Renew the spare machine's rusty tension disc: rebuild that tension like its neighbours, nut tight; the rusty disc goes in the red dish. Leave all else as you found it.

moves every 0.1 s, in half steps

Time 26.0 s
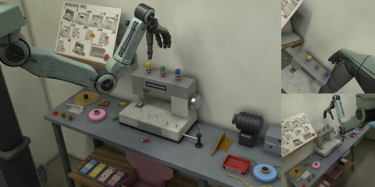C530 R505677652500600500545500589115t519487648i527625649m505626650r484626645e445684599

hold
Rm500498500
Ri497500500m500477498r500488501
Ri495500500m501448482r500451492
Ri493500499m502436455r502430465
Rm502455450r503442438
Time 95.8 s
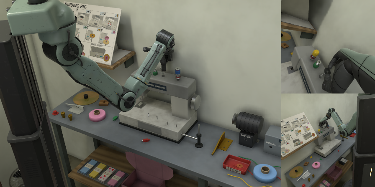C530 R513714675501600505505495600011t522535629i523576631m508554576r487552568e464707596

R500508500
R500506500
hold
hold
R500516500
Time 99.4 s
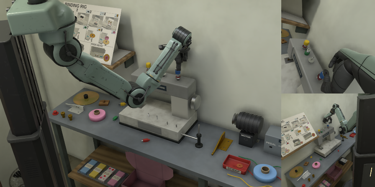C530 R532708663500600504505496600017t523531629i523582630m508552589r487548580e476701593

R500516500
R500512500
hold
R500500500
Rt500502500i500499500
Rt500505500i501495500
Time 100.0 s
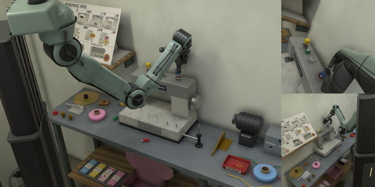C530 R532710663500600504505496600016t523532628i523582630m508552589r487548580e475702592

hold
Ri501495500
Ri500495500
Rt500498500i500499500
Rt500501499i500498499m500500498r500500498
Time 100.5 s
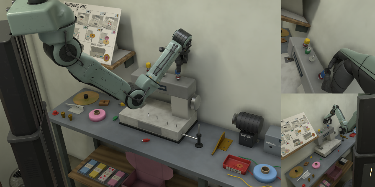C530 R532710663501600504505496600010t522535629i524576631m508552589r487548580e475702592

Rm500500496r500500496
Rt500503499i500496499
Rt500504499m500500496r500500497
Ri501495498m500500496r500500497
Rt500505498i501494498m500500496r500500497
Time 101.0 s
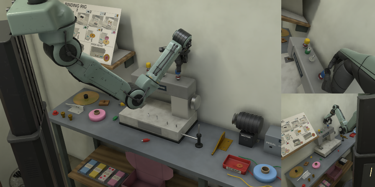C530 R532710663501600504505496600010t522535629i523576631m508552583r487548575e475702592

Rt501506498i501493498m500500496r500501497
Rt501507497i501493497r500501497
R500496500i502492497m500501497r500501497
R497492502
R477484515t501508497m500501497r500501498
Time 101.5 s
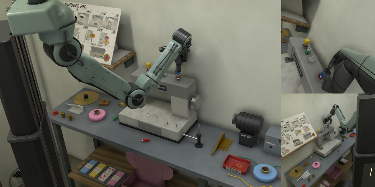C530 R532709663500600504505496600010t522535629i524576631m508553578r487550570e475702592

R453480531
R434490542r500501498
R425506546
R439522539
R462532526
